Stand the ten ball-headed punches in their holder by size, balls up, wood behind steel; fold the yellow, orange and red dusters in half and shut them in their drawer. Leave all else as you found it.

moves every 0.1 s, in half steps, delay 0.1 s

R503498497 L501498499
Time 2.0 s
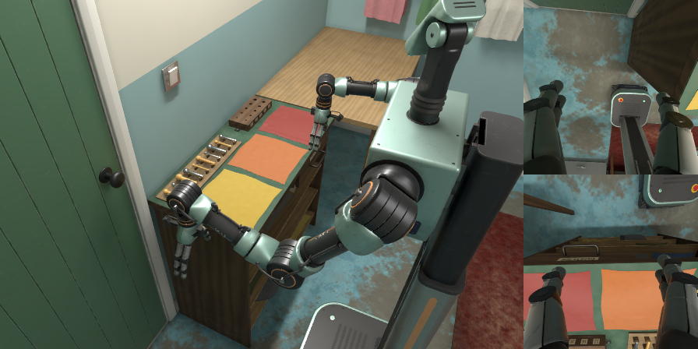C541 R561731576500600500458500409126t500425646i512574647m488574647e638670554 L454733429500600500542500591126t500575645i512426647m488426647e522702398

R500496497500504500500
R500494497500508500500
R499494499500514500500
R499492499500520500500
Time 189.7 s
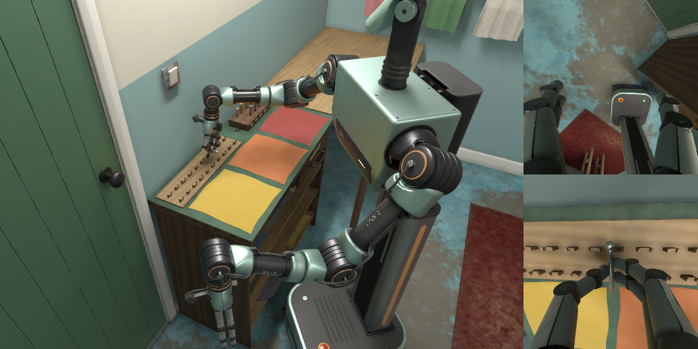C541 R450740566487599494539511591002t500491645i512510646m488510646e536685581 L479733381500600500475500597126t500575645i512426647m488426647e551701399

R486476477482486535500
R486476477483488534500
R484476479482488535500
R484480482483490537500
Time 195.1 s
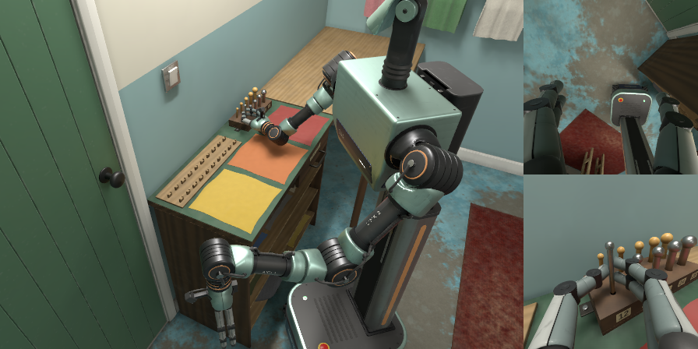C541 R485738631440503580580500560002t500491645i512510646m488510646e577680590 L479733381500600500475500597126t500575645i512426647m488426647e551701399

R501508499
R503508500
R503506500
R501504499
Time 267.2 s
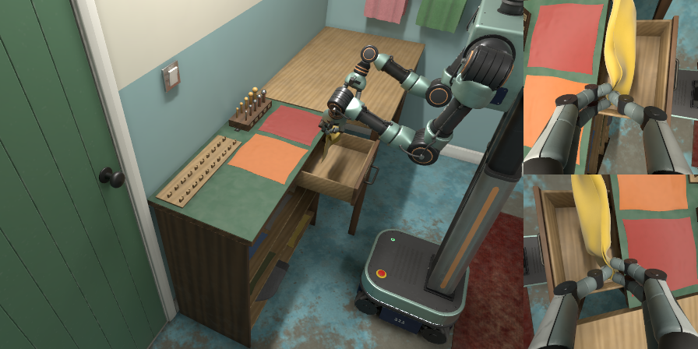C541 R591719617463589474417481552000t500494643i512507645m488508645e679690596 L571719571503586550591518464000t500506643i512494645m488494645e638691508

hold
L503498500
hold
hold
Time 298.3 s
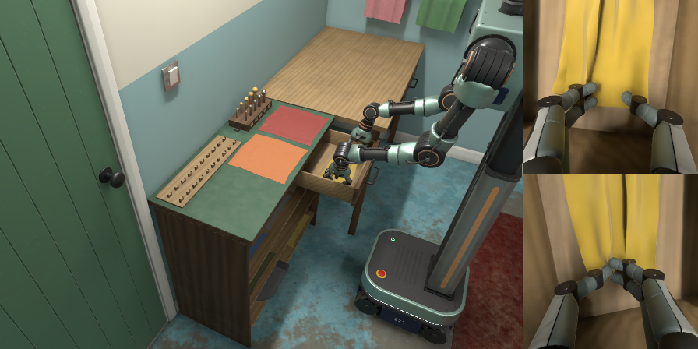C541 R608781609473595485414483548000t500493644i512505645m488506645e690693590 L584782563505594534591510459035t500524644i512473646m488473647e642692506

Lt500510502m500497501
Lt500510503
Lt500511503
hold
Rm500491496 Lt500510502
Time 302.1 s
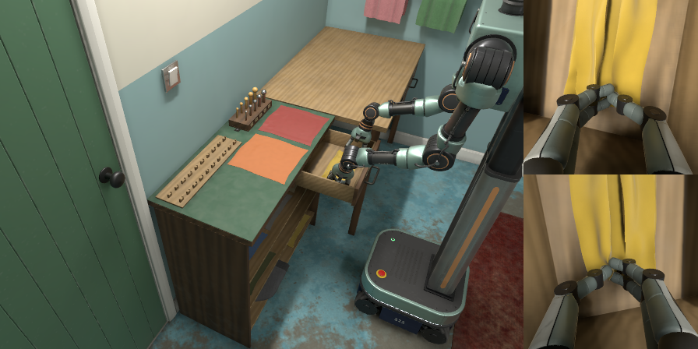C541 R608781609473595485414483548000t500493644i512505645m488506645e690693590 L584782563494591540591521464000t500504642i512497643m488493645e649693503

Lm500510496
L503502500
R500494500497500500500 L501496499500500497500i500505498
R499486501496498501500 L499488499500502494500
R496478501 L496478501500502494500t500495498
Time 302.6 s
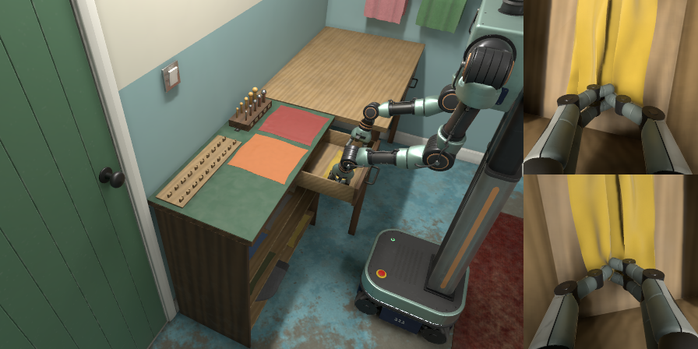C541 R608781609473595483414484548000t500493644i512505645m488506645e690693590 L585781563496592540591520464000t500501641i512497644m488498644e649693503

R496472501497500500500t500507497i500495498m500495498 L494470503500502494500t500499501i500502500m500502500
R496464501496500499500t500503499i500498499m500497500 L496464501500502492500t500502502i500499501m500499501
R497458503496500499500 L496458501500504492500t500501501i500500501
R499456501496500499500t500504498i500497499 L496456501500504494500i500501500m500501500
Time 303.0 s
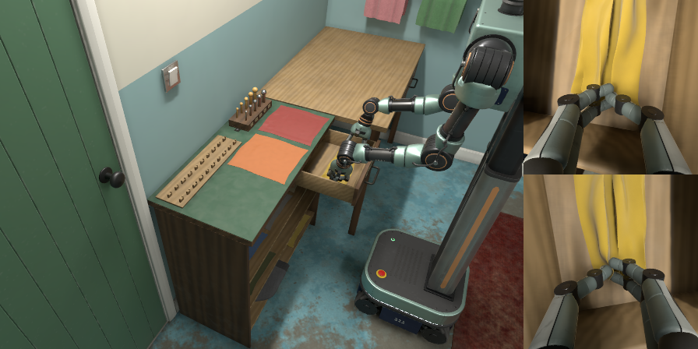C541 R607775609473594481414485548000t500493644i512506646m488507646e691693590 L584775563501592540591515462000t500501642i512496645m488497645e648693503

R500456500496498499500t500505498m500496498 L500456500500502494500
R500454500496498499500 L501456499500502494500t500499500i500503499m500503499
R500456500496498499500 L503456500501502496500t500497499i500504498m500504498
R501458499496500499500 L503456500501502496500t500495498i500505497m500506497
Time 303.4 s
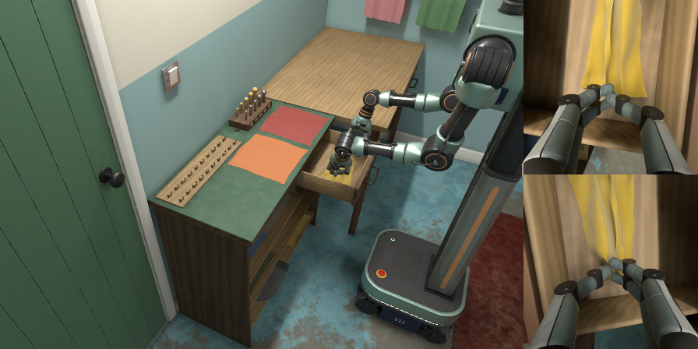C541 R607766609474594478413487548000t500493644i512506646m488506646e692693589 L583766563505592540591512460000t500501642i512496645m488497645e648693503

R500456500496500499500 L501456499501500496500t500494497i500506497m500507497
R500456500494498497500 L501456499501500496500t500493497i500507497m500508497
R500468500496498499500 L503470497t500492496i500508497m500508496
Lt500498499i500503499m500504498
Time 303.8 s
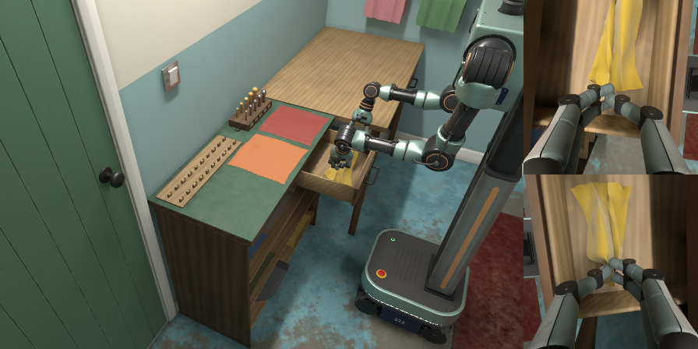C541 R606758609476594475412490547000t500493644i512506646m488506646e692693589 L583758563508591541591510460000t500500642i512497645m488498645e648693502

Lt500504502i500498501m500499501
Lt500505502m500498501
L501498499
Li500499500
hold
Lt500503501m500498500
Li500498501
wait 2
Re497488503 L500500500t500504501e496488501
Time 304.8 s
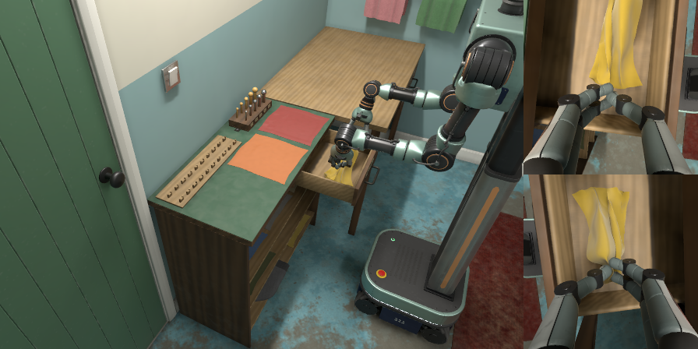C541 R606757609476594475412490547000t500493644i512506646m488506646e692693590 L584757563508591541591510460000t500503642i512495646m488496646e649693502

Re497476506 Li500499500e494476500
Re496466507 Le492466500
Re496464507 Le492464500
Re494460509 Lt500499500i500502500m500501500e489460500
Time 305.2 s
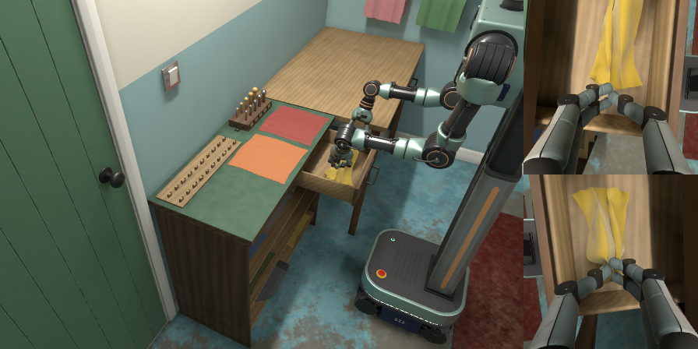C541 R606757610476594475412490547000t500493644i512506646m488506646e692689590 L583757563508591541591510460000t500505643i512494646m488495646e647689502

Re494460509 Lt500493497i500506498m500506498e489460500
Re493462507 L501498499t500487494i500510495m500510495e490462501
Re493470507 Lt500490495i500508496m500508496e490470501
Re494478506 L501496499t500498499i500502499m500502499e493478501
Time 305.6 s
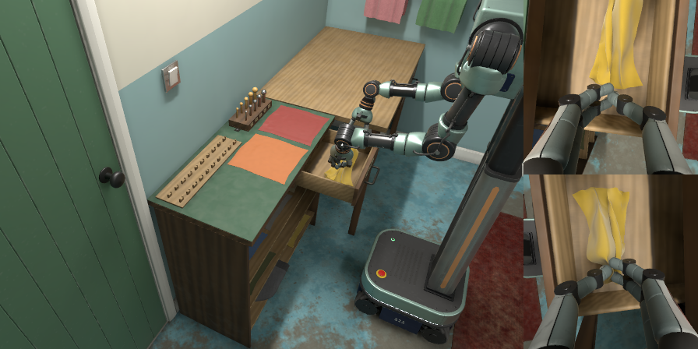C541 R606757609476594474412490547000t500493644i512506646m488506646e690681592 L583757563508591541591510460000t500503642i512496645m488497645e645681502

R503496500 L501496499t500503502i500498501m500498501e496488501
Lt500503501
hold
R501498499
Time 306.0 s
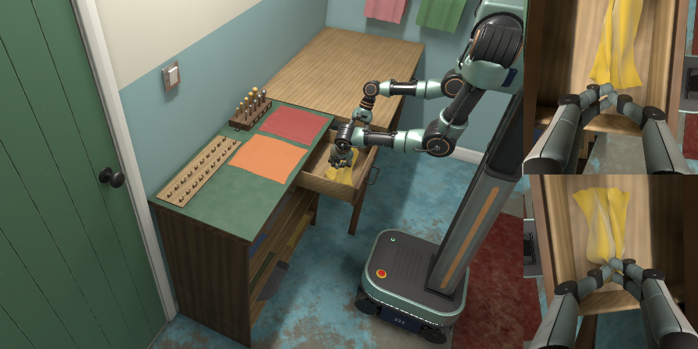C541 R606757609476594474412490547000t500493644i512506646m488506646e690678593 L583757563508591541591510460000t500505643i512495646m488495646e645678502

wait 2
L504500501t500500501i500501500
L504504504t500494498i500505498m500505498
L507508507500502497500t500488494i500510495m500509495
L507512510501502496500t500495498i500504498m500504498
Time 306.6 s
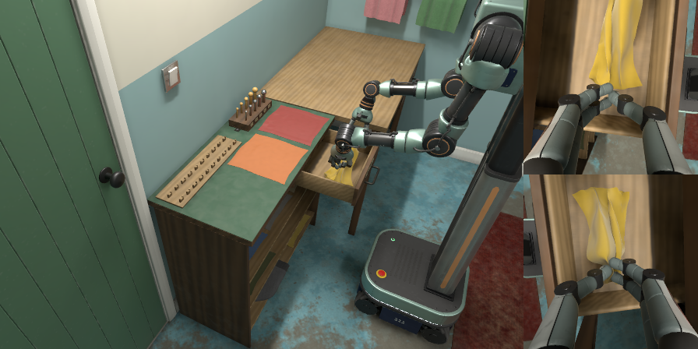C541 R606757609476594475412490547000t500493644i512506646m488506646e690678593 L584758564508591541591510460000t500505643i512496646m488496646e645678503

L509518511501502496500t500502501i500499500m500499500
L510522513500502494500m500499501
L513524513500502494500
L510524513500502494500
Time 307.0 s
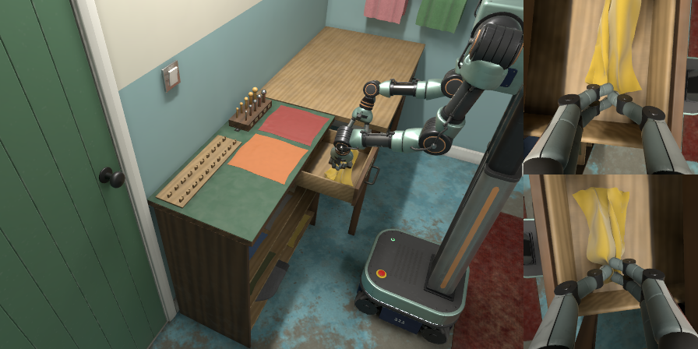C541 R606757609476594475412490547000t500493644i512506646m488506646e690678593 L586762566512591541591507459000t500504643i512495646m488495646e642678505

L511528511499502496500i500501500
L509526511499502496500m500501500
L509528508t500500501
L504526507499502499500
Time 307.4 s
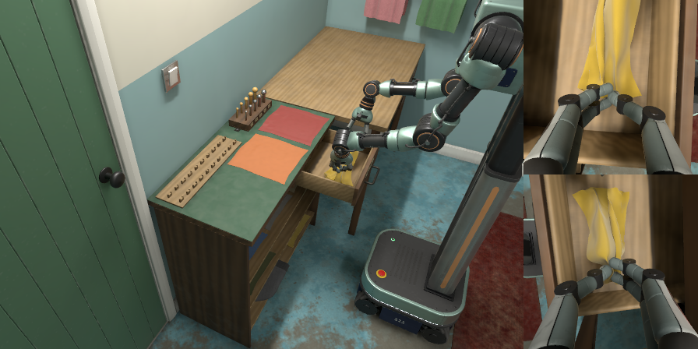C541 R606757609476594475412490547000t500493644i512506646m488506646e690678592 L588767568516590540590503457000t500505643i512495646m488495646e638677508

L506528506t500499500m500501499
L504526504497502500500
L503528503496502499500m500502500
L503528503m500502500
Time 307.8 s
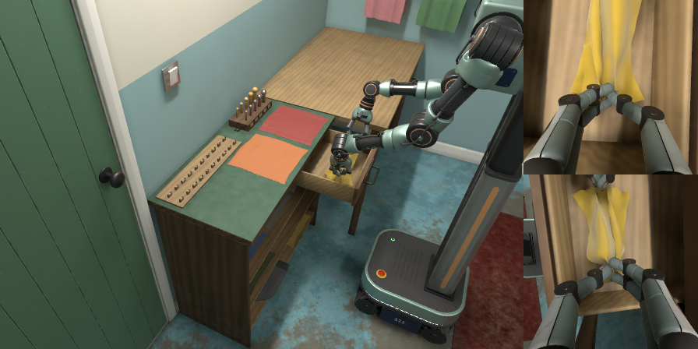C541 R606757609476594475412490547000t500493644i512506646m488506646e690678592 L588773570517591539590502456000t500504644i512495646m488495646e632675511

L501526501497500500500
L503524500496500501500t500499500m500502499
L500518500
L503512500t500493497i500506497m500506497
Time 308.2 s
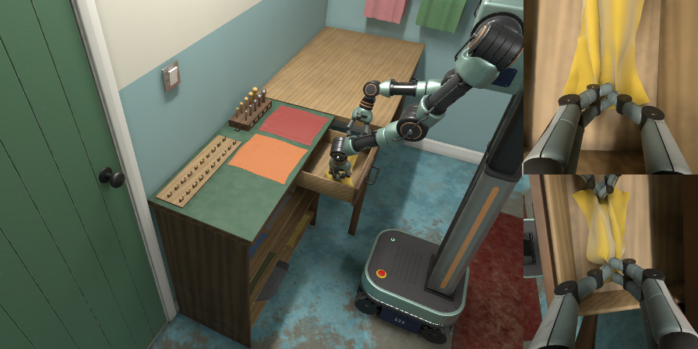C541 R606757609476594475412490547000t500493644i512506646m488506646e690678592 L588779570518592536590500456000t500504644i512495646m488496647e625671514

L501506499499500501500t500488494i500510495m500510495
Lt500489495i500509496
Lt500489494i500509495m500509495
L504500496t500489494i500510495m500510495
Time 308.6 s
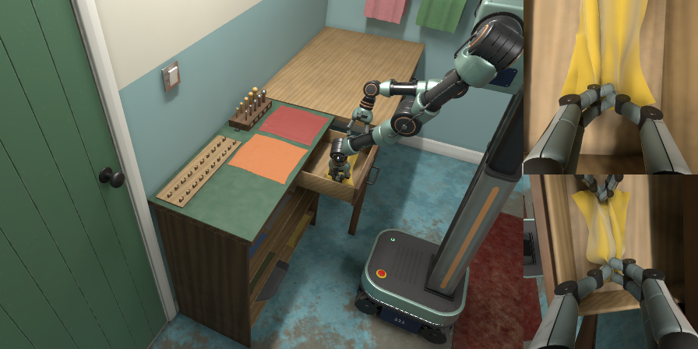C541 R607757609476594475413490547000t500493644i512506646m488506646e690678592 L588781571517592535590501455000t500502643i512497645m488498645e621669517

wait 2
R496498501
R490498504503500500500 L503502494
R483498509504502501500 L501502493499500499500t500492496i500507497m500507497
R477498509506502503500 L501502490497500500500t500498499i500503499m500502499
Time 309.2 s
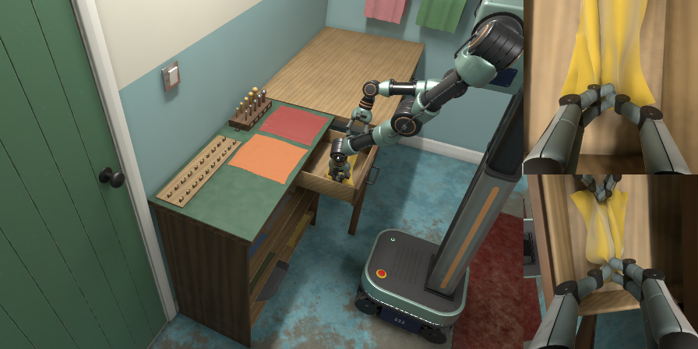C541 R605757610476594475412490547000t500493644i512506646m488506646e689678593 L588781571517592535590501455000t500502643i512497645m488498645e621669517

R469498511506502503500 L501502490t500511502i500491501m500490501
R463496514506502503500 L500502489496500501500t500512502i500491501m500490502
R466498514506502503500 L499500487t500512502i500490501m500487502
R469498514 L499500490497500503500i500495501m500487503
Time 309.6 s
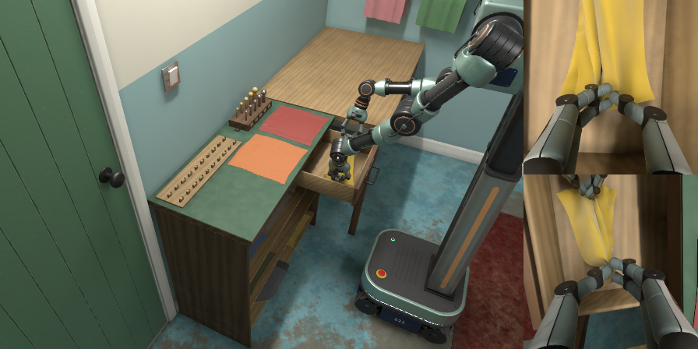C541 R599757613474594479413486548000t500493644i512506646m488506646e684677594 L588781570517593534590500455000t500509645i512491646m488495644e621669517

R472496511504500501500 L499500490497500503500t500507500i500493500m500482503
R477496511504500501500 L499500490496500501500t500502500i500497500m500486503
R484498507504500501500 L499500490496500501500t500505500i500493500m500482503
R487498507 L497502489t500501500i500496500m500486503
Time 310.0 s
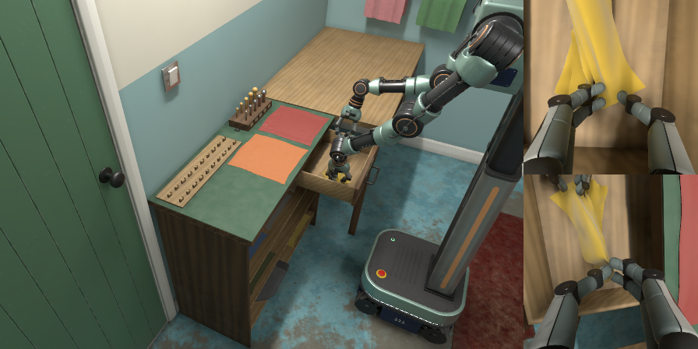C541 R594757615473594482414484548000t500493644i512506646m488507646e679675597 L587781569515594532589501455017t500518645i512484647m488485645e622670516

R492498503503500500500 L499502487496498501500t500504500i500493500m500485502
R497502500t500506497i500495498m500495498 L497502486496498501500t500502500m500487503
R503510497501500499500t500505498i500497499m500496499 L500502489496500501500t500504500i500495499m500486502
R507518496501500496500 L497502489
